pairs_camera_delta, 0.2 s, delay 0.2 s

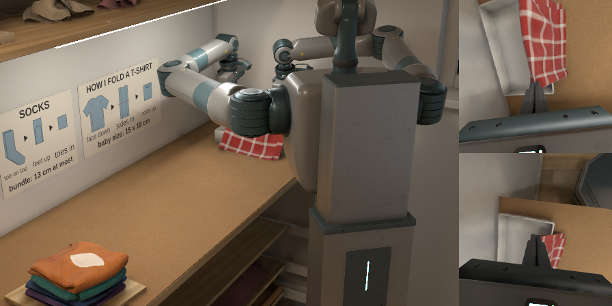R 211 -123 2337, 11 84 54, -49 52 -70, 3. L 19 -163 2439, 12 83 54, -49 52 -70, 2. Base. Camera 892, -1 -93 -37

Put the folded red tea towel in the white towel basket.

R: position x=+22 y=+10 z=+44 rotation rx=+1.4 ry=+0.3 rz=-0.8 grip=-3 | L: position x=+23 y=+9 z=+44 rotation rx=+1.8 ry=+0.1 rz=-0.3 grip=+2 | base forward=+0 left=+0 turn_left=+0.0
